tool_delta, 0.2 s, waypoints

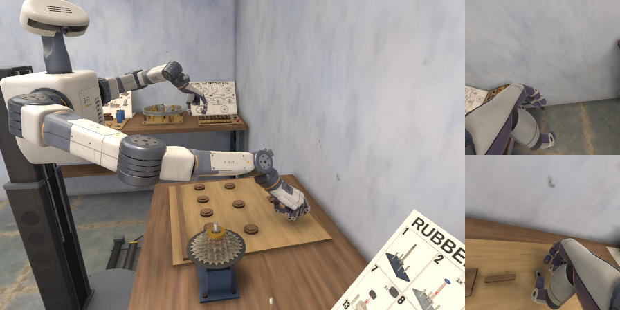R 183 496 746, 5 98 20, 96 1 -28, 15, tips 17 26 106, 17 69 108, 6 43 74, -10 40 66, -21 39 60. L -171 290 1314, 1 100 -1, -81 1 -58, 55, tips 15 -12 124, 24 -82 125, 7 -82 125, -10 -40 66, -21 -39 59. Base. Camera 526, 0 36 93, 100 0 0

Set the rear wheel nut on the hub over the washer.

R496500513499500500501t500500500i500499500m500500500l500500499 L500500500500500500501t500500500i500500500m500500500r500500500l500499500 B500500500
